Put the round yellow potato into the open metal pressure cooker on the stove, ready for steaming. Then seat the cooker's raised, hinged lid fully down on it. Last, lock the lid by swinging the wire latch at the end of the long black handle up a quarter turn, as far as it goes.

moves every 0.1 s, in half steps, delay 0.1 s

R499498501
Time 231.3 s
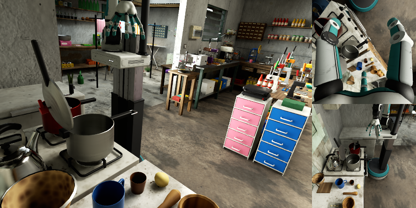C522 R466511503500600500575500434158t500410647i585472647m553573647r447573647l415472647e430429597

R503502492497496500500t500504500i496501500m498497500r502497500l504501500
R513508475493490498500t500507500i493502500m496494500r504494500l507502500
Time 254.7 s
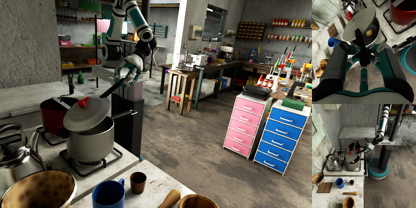C522 R469564464456575450550566556016t500481644i518496644m508512642r492512642l482496643e448465570

R518586524
R513578518500498500500m499498499
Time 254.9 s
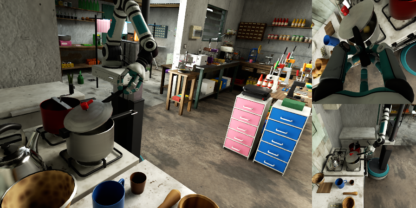C522 R472574467455574450549567555017t500480644i518496644m508513642r492513642l482496643e452466567

R508564512500498500500i494499498m500498499l505499498
R504554507500500500500i493499497m499497498r501496498l506499498
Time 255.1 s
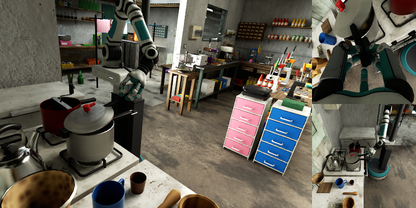C522 R474582469455574449548568555018t500480644i518496644m508514643r492514643l482496643e455469564

R501544504t500500501i494499498r501496498l505499498
R500536503500500500500i493499497m498495497r502494497
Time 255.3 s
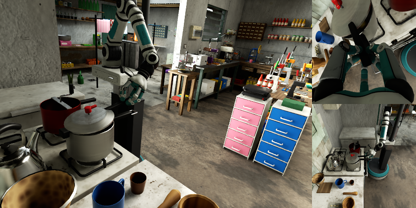C522 R474587470455573449548568555019t500481644i518496644m509515643r491515643l482496643e457471562

R500532503t500501500
R499528501m498494496r502493496
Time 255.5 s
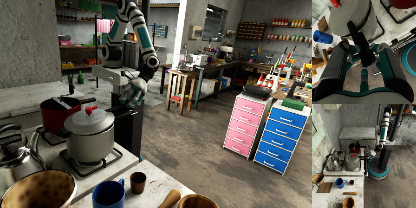C522 R475591470454573448548569555021t500480644i518496644m509515644r491515644l482496643e459472560

R499524501m498493496
R497520500t500501500i495499498m499494496r501493496l504499498
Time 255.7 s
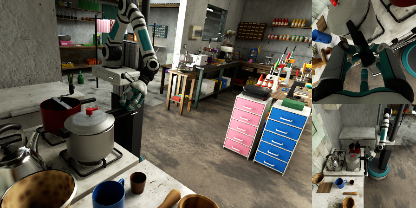C522 R475594470454572448548569554021t500479644i518496644m509516644r491515644l482496643e460474559

R497512500i494499498m498492496r502492495l505499498
Rm498491495l505500498
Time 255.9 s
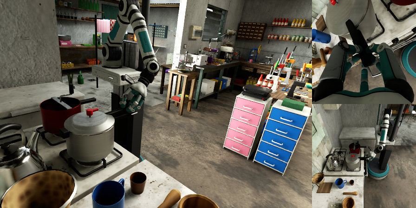C522 R475596470454572448547569554022t500479644i518496644m509517644r491516644l482496643e461475558

Ri494500498r502491495
hold
Ri496500498m499493496r502493496l504500498
R497498500t500501500i499500499m500498498r501498498l501500499
R499496501t500499500i500499500m500501500r500501500l499500500
Ri501499500r499500500
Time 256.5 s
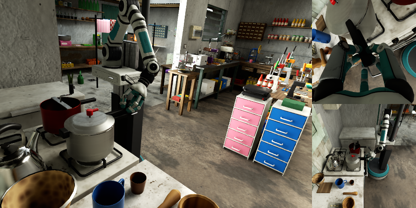C522 R475596470454572448547569554023t500479644i519496644m509517644r491516644l482496643e462475557

R500496503t500498500m501500500r499500500l499499500
R501494504i501499500m501500500r499500500l499499500
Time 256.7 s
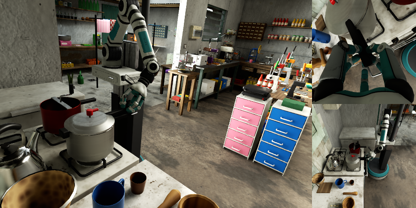C522 R475596470454573449548569555024t500479644i519495644m509518644r491517645l481496643e461475557

R502494506t500496500i503499500m502502500r498502500l497499500
R508488512501498501500t500490501i509497500m507507500r493508500l492497501
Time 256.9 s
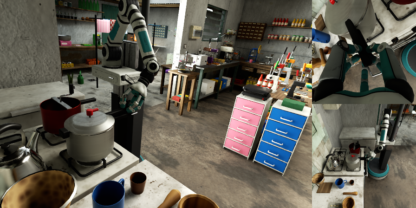C522 R475596470455573449548568555026t500478644i520495644m510518645r490518645l480495643e461475558

R513484521501496504500t500487502i513495502m512512501r488513501l487495503
R516482524501496504500t500486502i515494502m515516501r484516500l485494503
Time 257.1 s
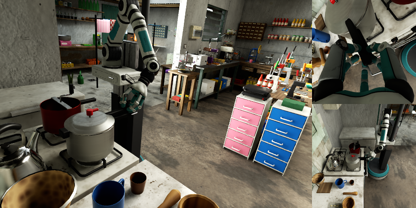C522 R476595471455573449547568556033t500474644i522494644m512521645r488521645l478495643e461474558

R516482524501496504500t500487502i514494502m514515501r486515501l485494503
R518484527502492509500t500487501i513495501m508510501r490512500l486494501
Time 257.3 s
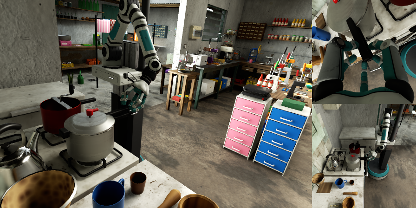C522 R478593474454572448545569556055t500465645i531491646m521529646r479530646l469491645e462473560

R517488531503490513500t500488501i512496501m505506501r495507501l488495501
R516494536503486519500t500493500i508497500l492497500
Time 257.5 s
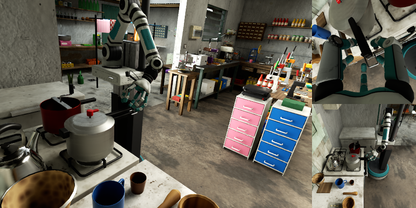C522 R480591476454571448542570558075t500457646i539487647m528537646r472538646l461488647e462473562

R515498541504482523500i505498500m501502500r500501501
R512500540506480522500r501500500
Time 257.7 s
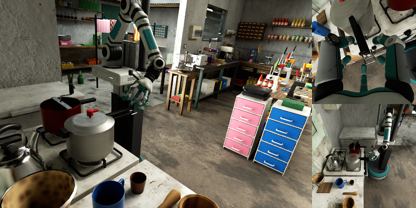C522 R482591480452569446534572561083t500450647i545485647m529540647r470541646l455485647e464472564

R509500535506484519500
R504500520502490511500
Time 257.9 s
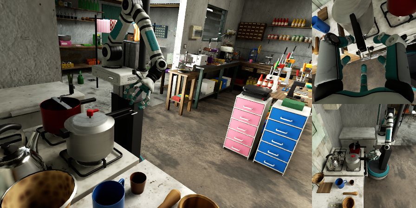C522 R483591484450566444523573565084t500450646i547485647m530540647r470541647l453485647e465472566

hold
hold
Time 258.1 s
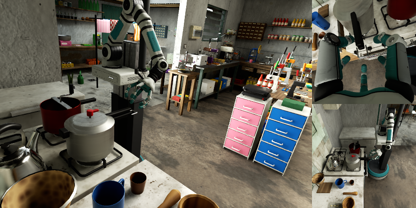C522 R484591486449564442517573566084t500450646i547484647m530541647r471541647l453485647e466472567

hold
hold
